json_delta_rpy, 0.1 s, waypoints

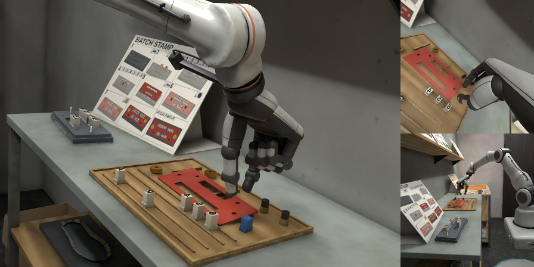R 549 -486 88, -4 -1 -100, 98 18 -4, 9, tips 29 44 177, 30 89 178, 7 58 91, -14 53 83, -30 53 77. Base. Camera 15 -1037 388, 58 76 -27, 81 -58 12

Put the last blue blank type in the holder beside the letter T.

{"arm": {"position": {"x": 1.1, "y": -29.9, "z": -23.3}, "rotation": {"roll": -0.4, "pitch": 0.0, "yaw": 0.5}, "grip": 0.07, "thumb": {"thumb_x": 0.6, "thumb_y": -0.2, "thumb_z": 0.0}, "index": {"index_x": 0.1, "index_y": 0.8, "index_z": 0.0}, "middle": {"middle_x": 0.0, "middle_y": 0.1, "middle_z": 0.0}, "ring": {"ring_x": 0.0, "ring_y": 0.1, "ring_z": -0.1}, "little": {"little_x": 0.9, "little_y": -0.1, "little_z": 0.8}}, "base": {"forward": 0.3, "left": 0.7, "turn_left": 0.0}}
